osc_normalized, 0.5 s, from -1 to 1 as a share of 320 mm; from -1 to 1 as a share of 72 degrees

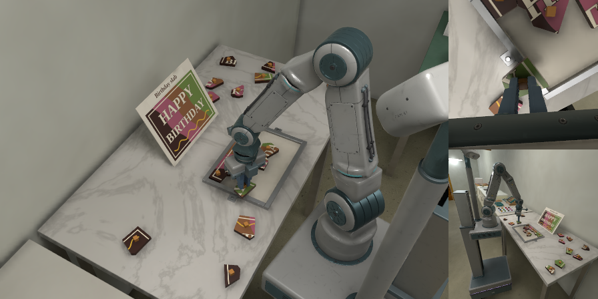R 377 21 80, 0 1 -100, -36 -93 -1, 12. Base. Camera -106 705 1124, 43 -53 -73, -78 -63 0

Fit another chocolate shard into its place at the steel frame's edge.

[0.072, -0.431, -0.001, -0.001, 0.002, -0.015, 0.79, 0.000, 0.000, 0.000]
